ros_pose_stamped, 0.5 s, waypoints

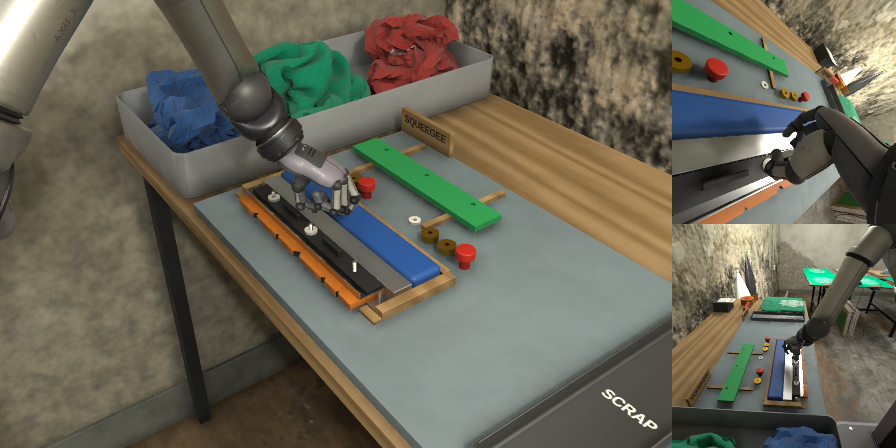R 493 -94 64, 0 1 -100, 67 -74 0, 12, tips 14 22 91, 14 57 92, 5 37 62, -8 34 55. Base. Camera 85 -756 582, 44 69 -57, 83 -55 -3
pose: {position: {x: 0.4926, y: -0.0940, z: 0.0636}, orientation: {x: -0.933, y: -0.359, z: -0.002, w: 0.002}}
gripper: {position: 0.0121}
thumb: {thumb_x: 0.0143, thumb_y: 0.0223, thumb_z: 0.0909}
index: {index_x: 0.0142, index_y: 0.0572, index_z: 0.0918}
middle: {middle_x: 0.0053, middle_y: 0.0368, middle_z: 0.0621}
ring: {ring_x: -0.0081, ring_y: 0.0339, ring_z: 0.0552}
base: {forward: 0.0000, left: 0.0000, turn_left: 0.000}

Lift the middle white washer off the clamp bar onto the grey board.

pose: {position: {x: 0.4703, y: -0.0880, z: 0.0584}, orientation: {x: -0.956, y: -0.293, z: 0.002, w: 0.003}}
gripper: {position: 0.0120}
thumb: {thumb_x: 0.0143, thumb_y: 0.0220, thumb_z: 0.0910}
index: {index_x: 0.0140, index_y: 0.0571, index_z: 0.0917}
middle: {middle_x: 0.0053, middle_y: 0.0363, middle_z: 0.0617}
base: {forward: -0.0001, left: 0.0001, turn_left: 0.000}
